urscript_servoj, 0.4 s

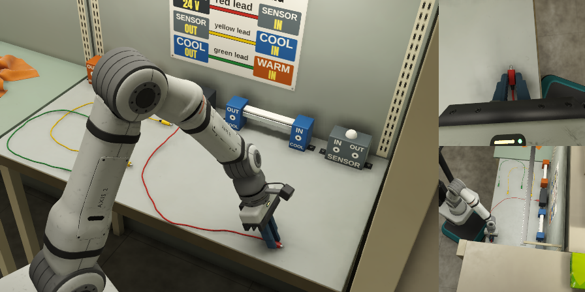R joints 3 18 125 -45 33 100, 510 -106 17, 17 -39 -90, -91 -42 1, 14. Torso joints 376. Camera -120 -626 917, 52 60 -61, 78 -63 4
servoj([0.0460, 0.3192, 2.1866, -0.7836, 0.5729, 1.7504])
rq_move(223)
set_torso([0.376])

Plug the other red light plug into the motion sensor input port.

servoj([0.0465, 0.3013, 2.1823, -0.7610, 0.5864, 1.7190])
rq_move(254)
